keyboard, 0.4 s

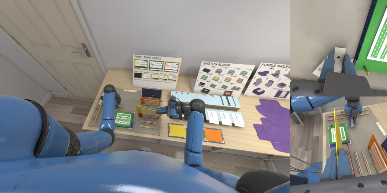R 80 607 283, -81 57 14, 14 -5 99, 5. L -232 818 436, 5 100 -1, -13 0 -99, 21. Base. Head 11 57. Camera 860, 0 84 54, 100 0 0

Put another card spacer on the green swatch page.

R> x5 L> a3 r31 s6 q13 j3 x20
